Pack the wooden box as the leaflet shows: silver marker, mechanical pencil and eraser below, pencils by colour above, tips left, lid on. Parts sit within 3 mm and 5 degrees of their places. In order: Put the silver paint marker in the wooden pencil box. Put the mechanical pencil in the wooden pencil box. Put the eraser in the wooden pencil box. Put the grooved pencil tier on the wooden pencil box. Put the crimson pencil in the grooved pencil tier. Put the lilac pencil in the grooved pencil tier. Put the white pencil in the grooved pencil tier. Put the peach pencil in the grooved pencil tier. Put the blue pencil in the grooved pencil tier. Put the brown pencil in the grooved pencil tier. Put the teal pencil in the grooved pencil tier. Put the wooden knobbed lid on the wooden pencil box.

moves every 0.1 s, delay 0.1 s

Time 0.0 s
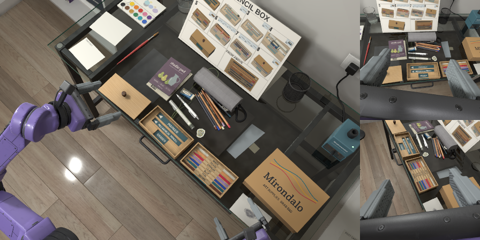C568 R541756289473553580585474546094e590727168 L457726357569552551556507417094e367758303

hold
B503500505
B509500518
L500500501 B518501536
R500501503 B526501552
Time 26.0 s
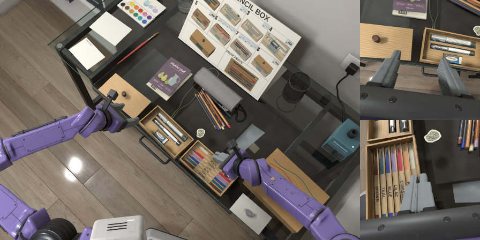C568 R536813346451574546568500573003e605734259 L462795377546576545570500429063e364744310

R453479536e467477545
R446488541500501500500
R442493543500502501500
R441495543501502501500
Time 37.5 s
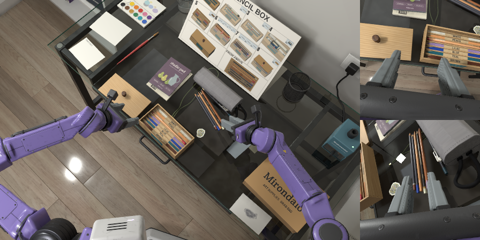C568 R549812378447561558584530546027e602754269 L462795377546576545570499429063e364744310

hold
R501500501500501500500
R500500500
hold
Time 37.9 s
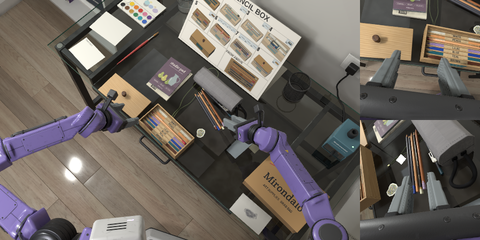C568 R550812378447561559584530545027e602754269 L462795377546576545570499429063e364744310

hold
hold
R496504504500500500484
R493509508
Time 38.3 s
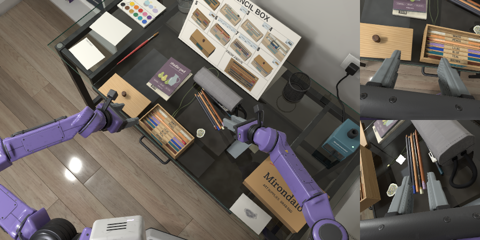C568 R549813378447561559584530545011e602754269 L462795377546576545570499429063e364744310

R488515512500499500500
R486519515
R488519513
R491517509
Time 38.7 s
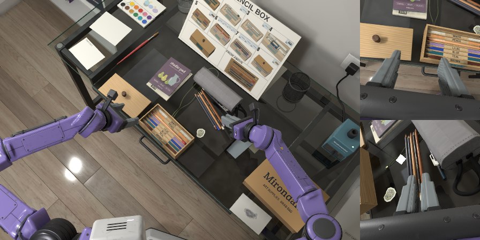C568 R546818382446561558584530545011e598757274 L462795377546576545570499429063e364744310

R496513505
R498510502
R501506502
R502504502
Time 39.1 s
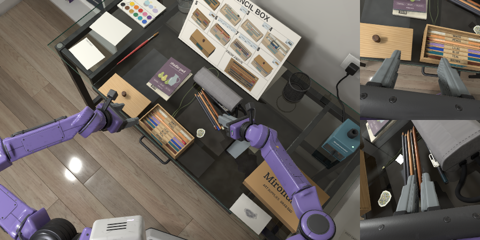C568 R545821384447561558584530546011e597759276 L462795377546576545570499429063e364744310

R505502503
R508501504
R507501504501499498500
R506501503503498495500
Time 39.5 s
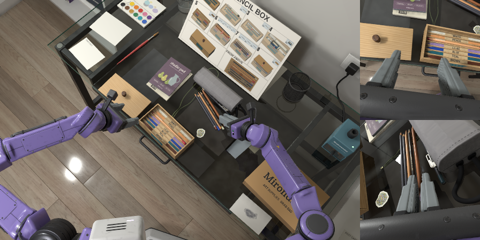C568 R546821385446561558584530546010e596761276 L462795377546576545570499429063e364744310

R502501502506496490500
R501501501508494486500
R500501501510493484500
R500501500510493484500
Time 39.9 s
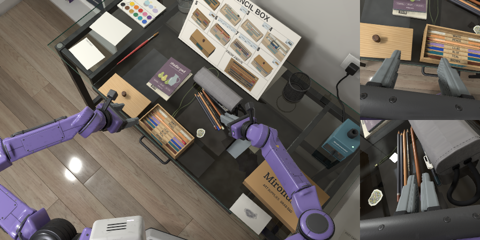C568 R547822385451563560584516552011e596759276 L462795377546576545570499429063e364744310

R499501500508494486500
R499500500506496489500
R499500500504497494500
hold
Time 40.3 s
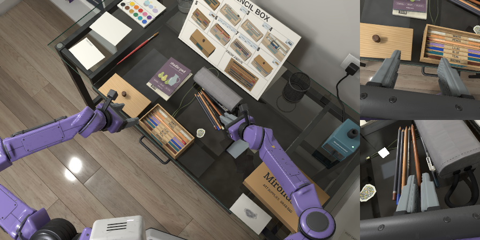C568 R546822385456564562582501557011e596756277 L462795377546576545570499429063e364744310

hold
R501500500500500499489
hold
R500499500500500500500
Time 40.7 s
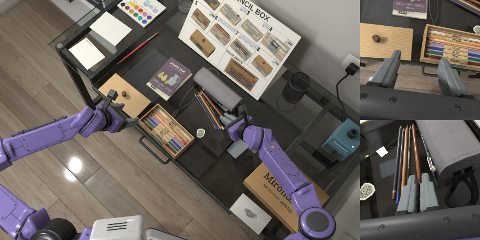C568 R547822385456564563582500557007e596756277 L462795377546576545570499429063e364744310

hold
hold
hold
hold
R498491498
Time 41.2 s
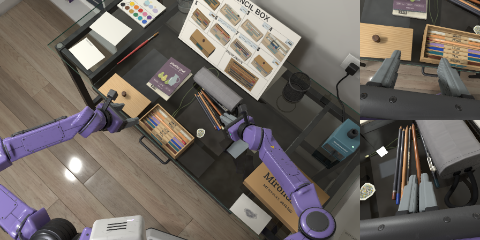C568 R547822385456564563582500558007e596756277 L462795377546576545570499429063e364744310

R493482495500499500500e501481499 Le500500500
R478475486500497499500e501471499
R461474476499495499500
R447475467498494498500
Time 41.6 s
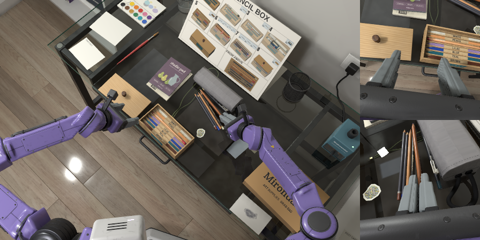C568 R545818384455564562581500558007e597752276 L462795377546576545570499429063e364744310

R440476462498493499500
R437477460498492499500
R437478458498492499500
R437480459498492499500e467444509
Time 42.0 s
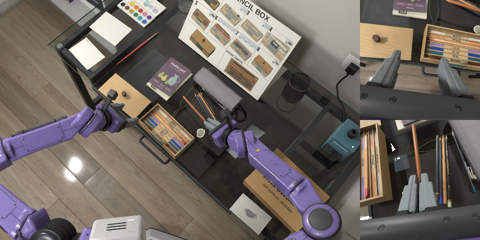C568 R525809372452566558577500564007e593734278 L462795377546576545570499429063e364744310

R441484461498493498500e460444509
R453495468498494499500e465460509
R466505476e483487508
R481509485e496504506
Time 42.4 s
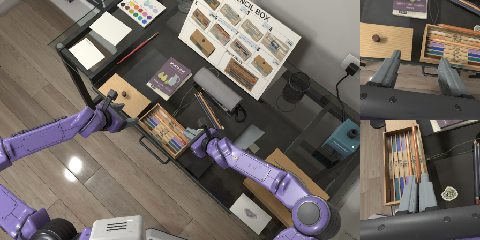C568 R508805361449568553572499570007e582721280 L461795377546576545570499429063e364744310

Re502508503
hold
hold
hold
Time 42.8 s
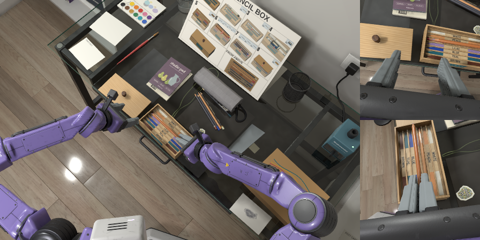C568 R505807358448568552571500571007e583722281 L462795377546576545570500429063e364744310

hold
R497504503
R494509506
R494513506
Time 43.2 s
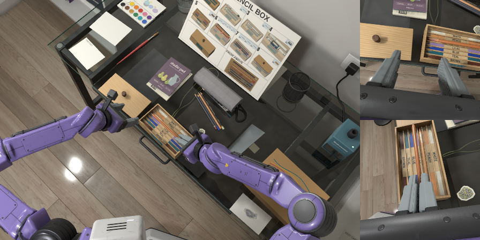C568 R505808359448568552571500570007e583724282 L462795377546576545570500429063e364745310

R496516505
R498514503
R499511501500500500510
R500506500500500500506
